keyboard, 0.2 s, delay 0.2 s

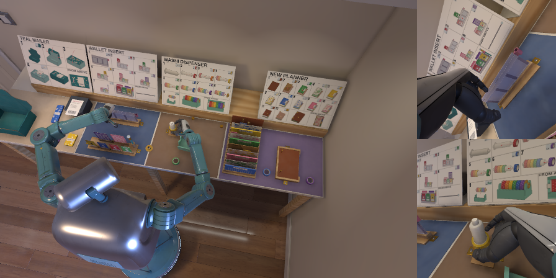R -207 1415 778, -74 64 20, 27 1 96, 33, tips 15 14 124, 15 80 125, 6 44 72. L -572 1316 797, -34 94 6, -18 0 -98, 34, tips 15 -13 125, 15 -80 126, 6 -44 74. Base. Camera 1482, 0 90 44, 100 0 0

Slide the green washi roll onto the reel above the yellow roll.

R> d17 r2 s36 q2 j1 middle 0 -1 1
